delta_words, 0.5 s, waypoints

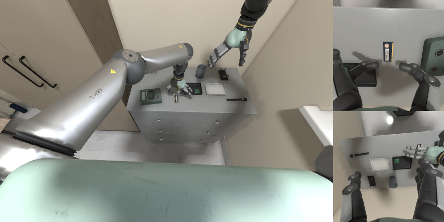R 287 337 481, 0 100 0, -100 0 4, 126, tips 0 -75 145, 23 74 147, 0 74 147, -23 74 147. L 68 593 505, 0 100 3, -100 0 9, 41, tips 0 32 130, 23 -102 129, 0 -27 130, -23 -102 129. Camera 648, 0 85 52, 100 0 0

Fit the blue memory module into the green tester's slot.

R left 1 tipaway 0 L right 7 down 38 away 5 tipaway 1 ccw 3t500499499i500499500m500499500r500499500
